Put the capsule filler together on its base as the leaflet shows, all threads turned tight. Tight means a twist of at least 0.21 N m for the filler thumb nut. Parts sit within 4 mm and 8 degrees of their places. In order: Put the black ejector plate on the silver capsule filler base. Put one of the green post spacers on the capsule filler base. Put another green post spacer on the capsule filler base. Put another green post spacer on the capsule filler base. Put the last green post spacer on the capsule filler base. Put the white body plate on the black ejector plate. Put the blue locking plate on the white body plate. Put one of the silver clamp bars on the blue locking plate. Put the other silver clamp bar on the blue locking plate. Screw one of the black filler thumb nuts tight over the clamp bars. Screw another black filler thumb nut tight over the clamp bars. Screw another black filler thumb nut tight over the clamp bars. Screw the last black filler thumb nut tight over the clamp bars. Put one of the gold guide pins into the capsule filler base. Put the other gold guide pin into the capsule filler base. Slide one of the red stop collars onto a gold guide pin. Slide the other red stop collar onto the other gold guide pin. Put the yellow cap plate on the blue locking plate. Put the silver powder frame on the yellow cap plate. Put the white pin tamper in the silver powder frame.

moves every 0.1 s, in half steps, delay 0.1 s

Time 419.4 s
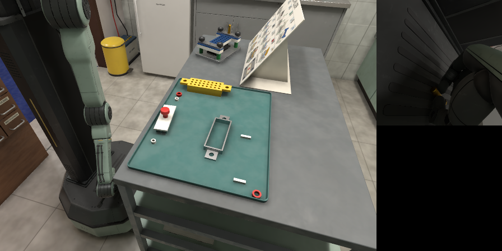C542 R409776434539584539434495575000t522543629i524568631m508553581r487549573e406656439

R500490502m500500497r500501497
R500488502
R500488500t501507497i502493496m500501498r500501498
R500486500
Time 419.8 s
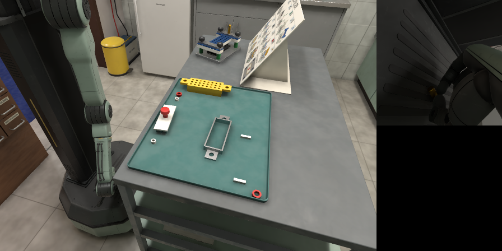C542 R409774434538584539434495575000t522545628i525566631m508553577r487550569e406656442

Rt501504498i501496498m500501499r500501499
Ri500495498
R500500498
Rt500504498
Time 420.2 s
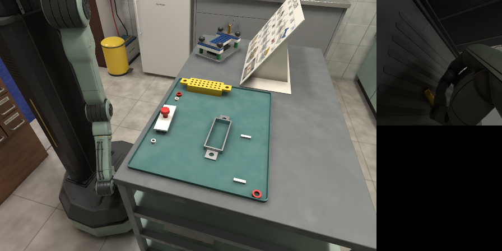C542 R409772434538584539434495575000t523548627i526563629m508554576r487551568e406656445

Rt500505498
hold
R500494500t500503499i500497499m500501498r500501498e500494500
R500482500t500500501i500499500m500501500r500501500e500482500
R500466500m500499503r500499502e500468502
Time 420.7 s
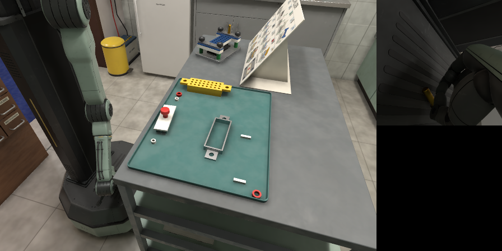C542 R409772434539584539434495575000t522548627i525563630m508554575r487551567e406656444

R500454500i500499500m500499505r500498504e500460508
R500448500m500499505r500498504e499458514
R500454502t500502499r500499503e499460506
R500460502m500499503e500460498
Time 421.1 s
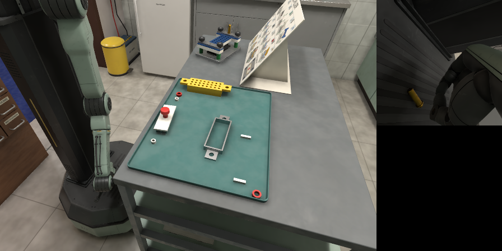C542 R409762434538584539434495575000t522547628i525563630m508553579r487550570e406648447

R500460500r500500501e501458496
R500458498r500500501e500458498
R500464500e500458492
R500478500e502464482
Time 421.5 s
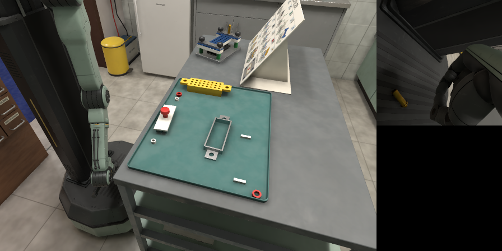C542 R409753434539584539434495575000t522548628i525563630m508552582r487550572e406639447

hold
hold
hold
hold
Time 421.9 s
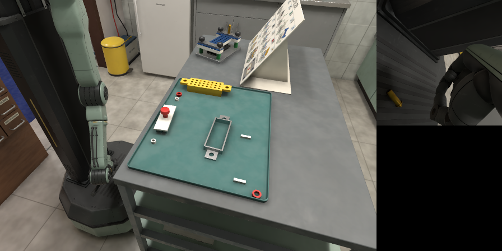C542 R409750434539584539434495575000t522548628i525563630m508552582r487550573e406634444

hold
R501502502500494502500t501500500i500500499r500500501
R501506502497488503500t500492501i499509500m500500503r500499503
R501508504497482503500t500482501i498520500m500499504r500499505
